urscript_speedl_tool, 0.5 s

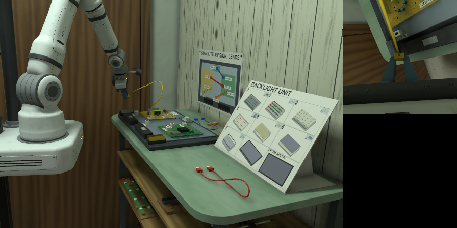R -218 286 1533, 8 84 54, 4 53 -84, 15. Base. Camera 426, 1 24 97, 100 -2 0

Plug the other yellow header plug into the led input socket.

speedl(in_tool([-0.007, 0.049, 0.024, -0.27, -0.75, 0.95]), a=5)
rq_move(255)
set_base([0.000, 0.000, 0.000])
